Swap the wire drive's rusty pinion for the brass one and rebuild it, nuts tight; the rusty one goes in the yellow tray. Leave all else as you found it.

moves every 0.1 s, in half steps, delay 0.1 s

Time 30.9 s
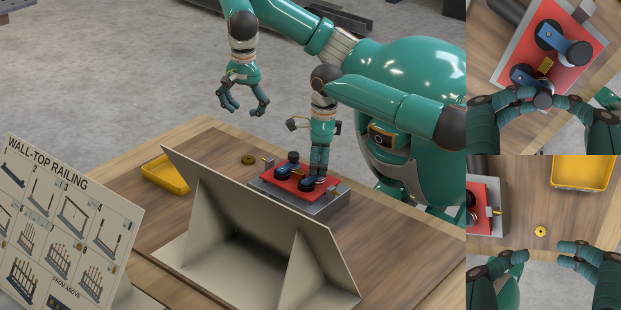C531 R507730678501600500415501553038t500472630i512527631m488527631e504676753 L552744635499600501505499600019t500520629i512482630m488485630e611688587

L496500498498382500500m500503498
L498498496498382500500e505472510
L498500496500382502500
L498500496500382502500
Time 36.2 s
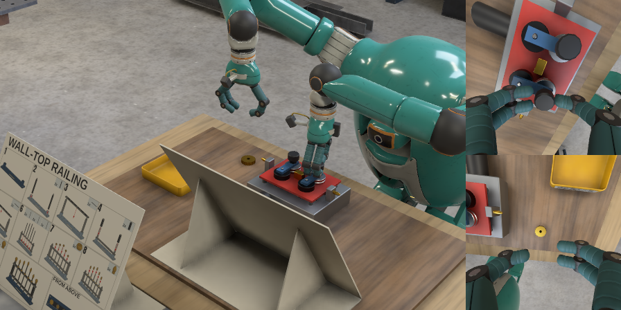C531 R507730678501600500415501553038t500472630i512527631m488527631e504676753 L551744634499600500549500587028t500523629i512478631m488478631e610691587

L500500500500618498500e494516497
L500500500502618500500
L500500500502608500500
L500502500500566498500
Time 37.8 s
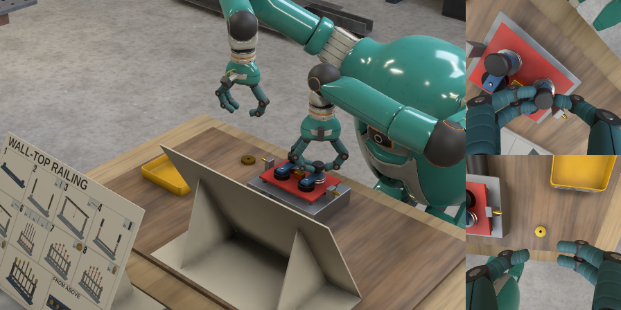C531 R507730678501600500415501553038t500472630i512527631m488527631e504676753 L551743634501600501600499492022t500522630i512482631m488485631e608696586

L502500500498398500500t500494498i500505499m500503498
L500500500498386502500m500504498
L500500500500384502500t500494497i500505498m500505497e510476503
L500500500500384502500
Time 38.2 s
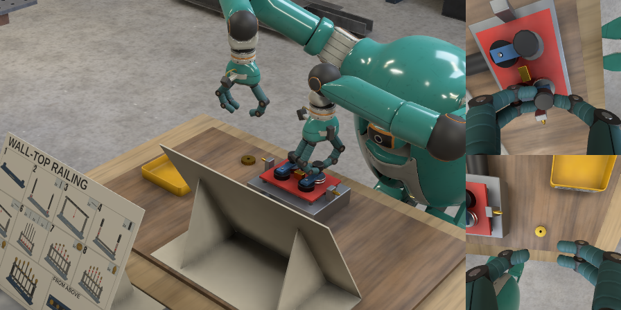C531 R507730678501600500415501553038t500472630i512527631m488527631e504676753 L551744634500600500581500559019t500521629i512484630m488486631e609693587

L500500500500382500500t500493496i500506497m500505497
L498498500500382500500t500493497
L498498500500382500500e505476507
L498498500500382502500
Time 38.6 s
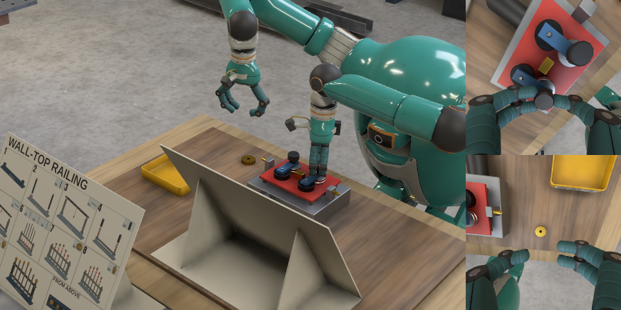C531 R507730678501600500415501553038t500472630i512527631m488527631e504676753 L551744635500600501506499600018t500520629i512484630m488486630e610688587

L498498500498382502500
L498498498500382500500e505474510
L498498498500382500500
L498498498498382500500
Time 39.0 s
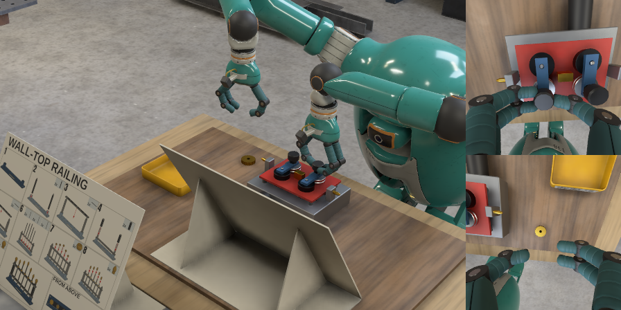C531 R507730678501600501415501553038t500472630i512527631m488527631e504676753 L551744635499600500426499567018t500520629i512484630m488486630e612683589

L498500498500382500500e503474512
L498500498500382502500
L500498498500382500500
L500498498500382500500e505474514
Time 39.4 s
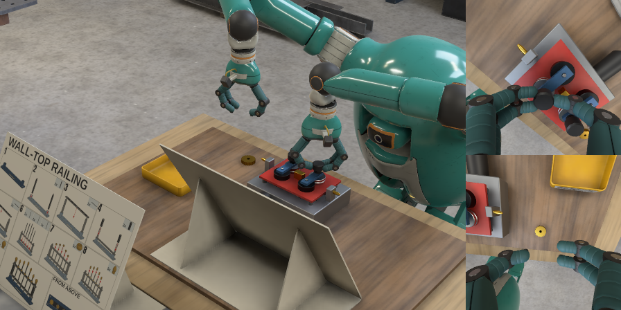C531 R507730678501600500415501553038t500472630i512527631m488527631e504676753 L551743635499600500400499495018t500520629i512484630m488486630e613677592

L500500498498382500500
L502500498498384500500
L502498498500382500500e505474516
L502498498500382500500
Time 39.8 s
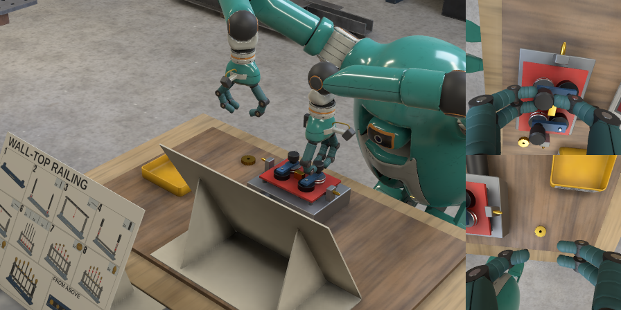C531 R507730678501600500415501553038t500472630i512527631m488527631e504676753 L551743635500600499450499413018t500520629i512484630m488486630e613672595

L502496500500384500500
L504494500500384500500e508468523
L502494500500392500500
L502496502500432500500
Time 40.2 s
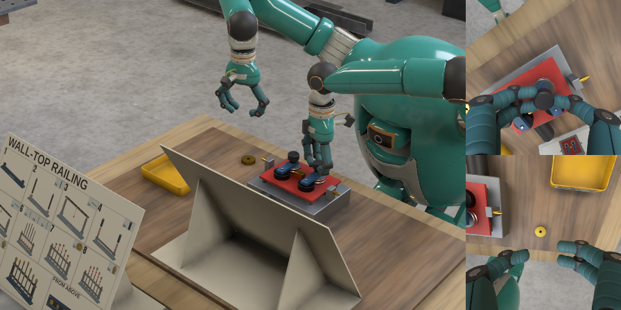C531 R507730678501600501415501553038t500472630i512527631m488527631e504676753 L551743634501600500536500407018t500520629i512484630m488486630e614666599

L500498502500476500500
Lt500494497m500503499
Lt500495498i500505498m500502500
R502500498 L500498500
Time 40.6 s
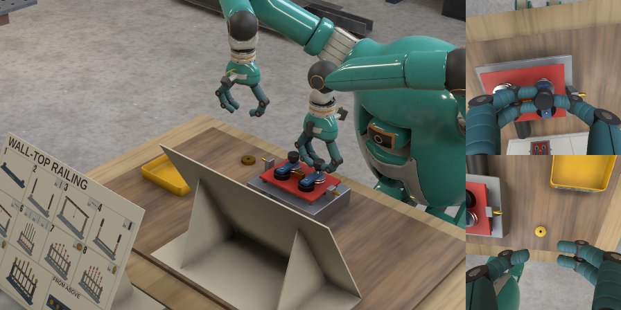C531 R507730678501600500415501553038t500472630i512527631m488527631e504676753 L551742634501600500563500422018t500520629i512484630m488486630e615663601

R511500489 L500486500m500503499
R524500476 L504472496500504500500
R542502458 L522464482500520500500
R558502441 L543466466500540500500e550510462
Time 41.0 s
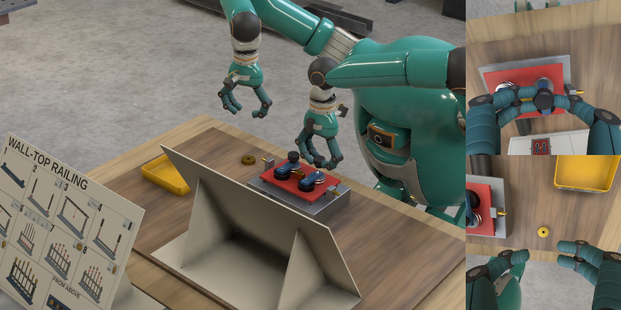C531 R510730675501600500415501553038t500472630i512527631m488527631e504676750 L551739634501600500562499421019t500520629i512484630m488486631e616663601

R567502430 L561480447500560500500e564536437
R571500424 L574496436500576500500e575554428
R569502426 L576512437500584500500t500494497i500506497m500504498
R564504431500500502500 L571526442500588498500t500493497m500505498
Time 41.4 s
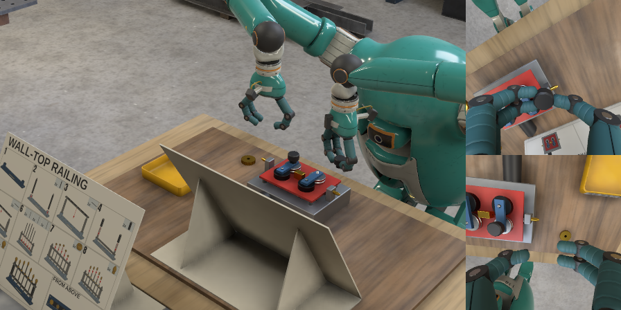C531 R524731660501600501415501553038t500472630i512527631m488527631e506671734 L564734624500600500523500403019t500520629i512484630m488486631e630669589

R553510447e524490434 L552554458500588498500i500507496
R540518457e520494452 L530580475500584498500t500492496i500508496m500506498
R522522474 L513590489498572498500
R509522489 L502588496500556500500
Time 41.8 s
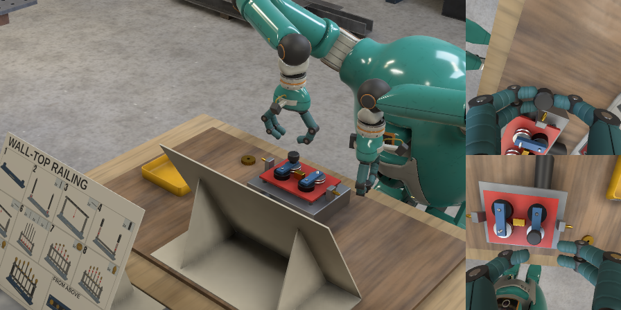C531 R536733648500600501415500553038t500472630i512527631m488527631e512669719 L576746614500600500459500409018t500520629i512484630m488486631e642680581

R502514498 L498574500500532500500e487522491
L500558502500514500500
L500542502
L500528500t500493497i500507497m500505498
